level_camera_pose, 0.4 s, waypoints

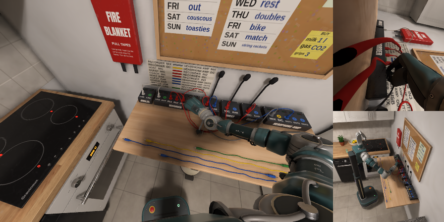R 143 557 526, 6 37 93, -91 -37 20, 0, tips 5 41 122, 17 56 126, 7 46 62, -10 43 56, -22 42 50. Base. Head -7 52. Camera 1537, 0 78 62, 100 0 0
R536639382506537593409463520000t500500500i500500500m500500500r500500500l500500500 B500500500 E500500

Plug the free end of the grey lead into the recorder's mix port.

R536638381506538592409464520000t513525489i506467482r500499500
